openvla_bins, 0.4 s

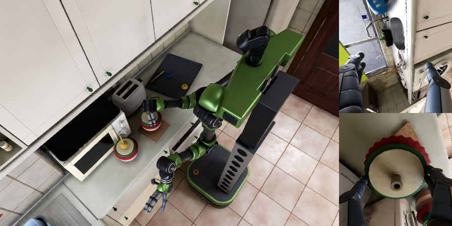R -135 22 1603, 3 53 84, 38 78 -50, 122, tips 0 -69 146, 12 70 146, -12 70 147. L -70 488 1211, -39 91 -16, 47 34 81, 126, tips 0 75 145, 12 -74 147, -12 -74 147. Base. Camera 2382, -5 -53 -84

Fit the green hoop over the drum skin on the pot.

128 125 122 128 128 128 215 128 128 128 128 128 128 128 128 128 127 128 128 128 128 128 255 128 128 128 128 128 128 128 128 128 128 128 128
